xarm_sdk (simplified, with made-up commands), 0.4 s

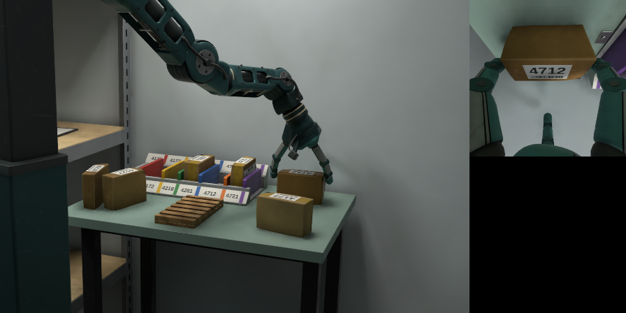R 679 -138 89, 50 16 -85, 14 95 27, 147, tips 0 -82 152, 71 41 152, -71 41 153. Base. Camera -704 -906 455, 79 57 -22, 59 -81 2
arm.set_servo_cartesian([678.9, -138.1, 89.0, 162.5, 27.1, 163.3])
arm.set_gripper_position(848)
arm.move_thumb(0.0, -82.2, 152.4)
arm.move_index(71.3, 41.1, 152.3)
arm.move_middle(-70.6, 40.8, 152.6)
base.move(0.0, 0.0, 0.0)

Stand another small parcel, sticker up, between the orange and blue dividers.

arm.set_servo_cartesian([678.6, -138.0, 89.2, 162.6, 27.1, 163.4])
arm.set_gripper_position(827)
arm.move_thumb(0.0, -79.1, 152.4)
arm.move_index(68.3, 39.1, 152.3)
arm.move_middle(-68.6, 39.8, 152.6)
